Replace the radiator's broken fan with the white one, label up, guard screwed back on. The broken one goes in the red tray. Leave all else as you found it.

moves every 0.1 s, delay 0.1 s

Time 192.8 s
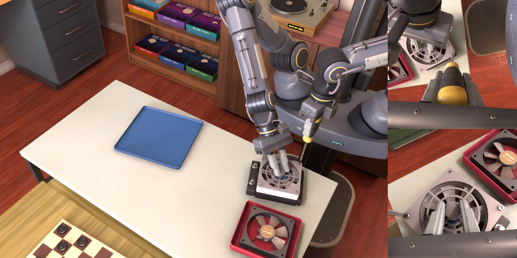C545 R568723419531577444413500452024e531621503 L584689430500600499587500549030e659607435

L500501501500557500500
L500501501500557500500
L501501501500557500500e501505490
L501501500501558500500
L501501501500557500500
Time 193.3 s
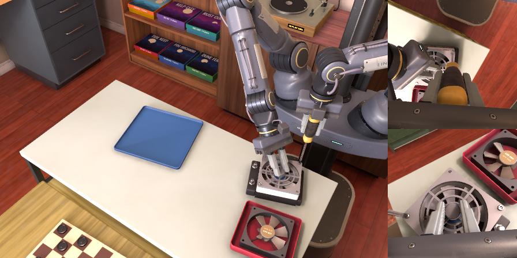C545 R568723419531577444412500452024e531621503 L584689430500600499593500463030e660609430

L501501501500559500500
L501501501500556500500
L501499500500484500500
hold
hold
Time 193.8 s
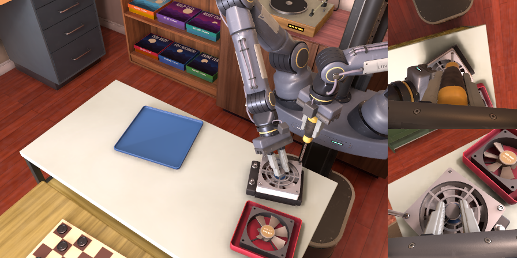C545 R568723419531577444413500451024e531621503 L584689430500600499571500430030e660610427

hold
hold
L501497500500501500500
L501494500500502500500
L501488500500502500500
R501499501 L501483501499499500500
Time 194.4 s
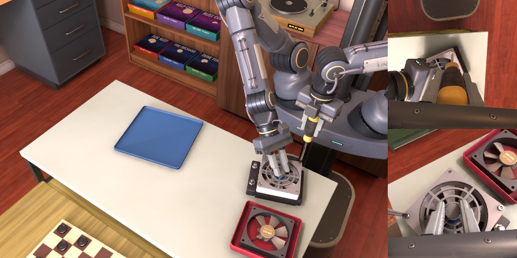C545 R568723419531577444413500451024e531621503 L584687430500600499572499431030e660610427

R501496501 L503478501497484497500
R501493501 L504477499496468493500
R500485500 L506480498496461492500
R499478500 L507484496497461491500
R494474500499501501500 L509488495498463491500
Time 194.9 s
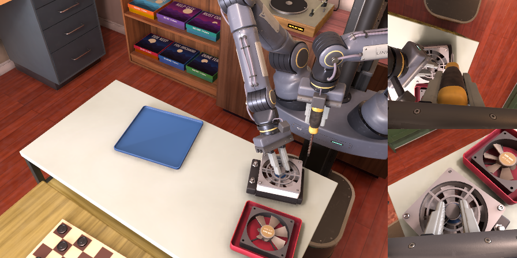C545 R568720419531577444413500451024e532620504 L585677429510599496594489468030e658609431

R487477500499502500500 L510492494499463491500
R475482498499504500500 L511497492500460490500
R465490497499505500500 L513500489502456489500
R459494496499506501500 L515503487504455490500
R459497497500506500500 L517506485506455491500
